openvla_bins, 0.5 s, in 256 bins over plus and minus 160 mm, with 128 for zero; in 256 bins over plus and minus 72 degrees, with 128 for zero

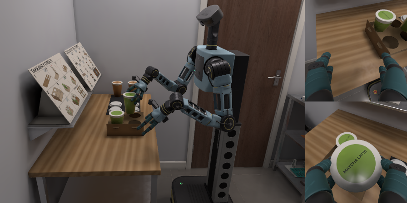R -139 -17 1487, -61 79 -9, -54 -33 78, 77, tips 18 -46 131, 19 47 131, -19 41 132, -19 -41 132. L -37 124 1229, -69 57 44, 29 -34 89, 112, tips 19 66 131, 19 -66 131, -19 -66 131, -19 66 131. Base. Camera 717, 2 -93 -37

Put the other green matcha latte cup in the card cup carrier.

145 146 88 128 112 122 140 128 128 128 128 128 128 128 128 128 128 128 128 128 128 128 128 128 128 255 128 128 128 128 128 128 128 128 128 128 128 128 128 128 128
